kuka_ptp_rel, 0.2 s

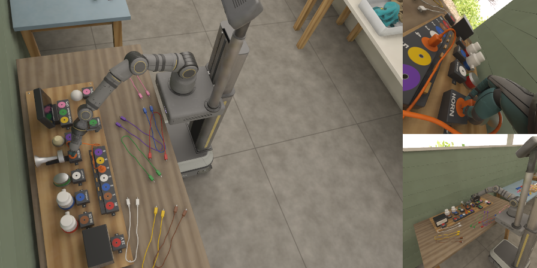R joints 0 65 28 63 16 19 -73, 648 236 60, 25 2 -97, 49 86 14, 1, tips 6 30 103, 13 49 105, 6 38 52. Torso joints 580. Base. Camera 533 962 1556, -29 -40 -87, -93 31 17

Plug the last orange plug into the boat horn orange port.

PTP_REL {A1 -4.36, A2 0.36, A3 -5.41, A4 -4.44, A5 -1.16, A6 4.51, A7 4.98}
GRIP(0.0)
